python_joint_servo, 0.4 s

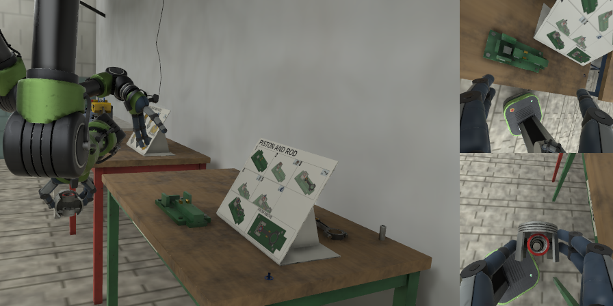R joints -36 -20 111 47 -87 44, 284 67 125, 29 50 -82, 91 -39 9, 60, tips 0 -38 145, 12 39 147, -12 40 147. L joints 4 24 80 69 -104 82, 616 90 264, 14 -48 -87, -32 -85 42, 126, tips 0 75 145, 12 -74 147, -12 -74 147. Torso joints 786. Base. Camera -372 -836 451, 83 53 -17, 55 -84 6
right.servo_j([-0.629, -0.342, 1.938, 0.815, -1.511, 0.771])
right.gripper.move(0.060)
right.move_thumb(0.000, -0.038, 0.145)
right.move_index(0.012, 0.039, 0.147)
right.move_middle(-0.012, 0.040, 0.147)
left.servo_j([0.067, 0.424, 1.390, 1.203, -1.821, 1.431])
left.gripper.move(0.126)
left.move_thumb(0.000, 0.075, 0.145)
left.move_index(0.012, -0.074, 0.147)
left.move_middle(-0.012, -0.074, 0.147)
torso.move(0.786)
base.move(0.000, 0.000, 0.000)

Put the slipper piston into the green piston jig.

right.servo_j([-0.628, -0.342, 1.939, 0.815, -1.512, 0.770])
right.gripper.move(0.046)
right.move_thumb(0.000, -0.006, 0.136)
right.move_index(0.012, 0.012, 0.141)
right.move_middle(-0.012, 0.012, 0.141)
left.servo_j([0.066, 0.425, 1.388, 1.203, -1.821, 1.431])
base.move(0.068, 0.001, 0.001)
